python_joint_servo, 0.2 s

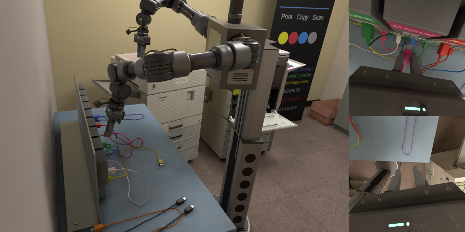R joints 127 46 -120 117 -72 18 129, 480 -320 393, 7 5 -100, 50 -87 -1, 32. L joints 87 25 -106 83 -68 -16 163, 625 226 180, 27 7 -96, 26 -97 0, 17. Torso joints 919. Base. Camera 497 1330 789, -13 -89 -43, -99 12 6
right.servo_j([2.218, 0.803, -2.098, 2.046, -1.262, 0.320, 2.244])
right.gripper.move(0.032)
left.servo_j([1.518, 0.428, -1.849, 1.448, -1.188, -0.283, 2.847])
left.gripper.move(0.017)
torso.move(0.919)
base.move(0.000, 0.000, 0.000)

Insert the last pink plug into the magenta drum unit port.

right.servo_j([2.218, 0.802, -2.098, 2.046, -1.262, 0.320, 2.243])
left.servo_j([1.519, 0.419, -1.848, 1.369, -1.170, -0.257, 2.785])
left.gripper.move(0.000)
